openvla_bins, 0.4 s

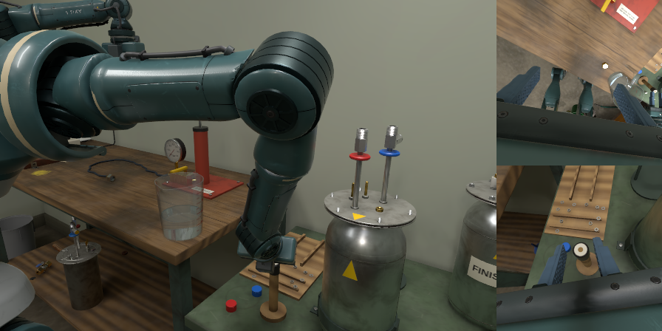R 58 207 737, 20 43 88, 97 6 -25, 41. L -347 -224 937, 0 96 29, 95 9 -31, 110. Base. Camera 1231, 0 -96 -29

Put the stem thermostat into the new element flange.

128 143 134 128 128 128 94 128 128 128 128 128 128 255 128 128 128
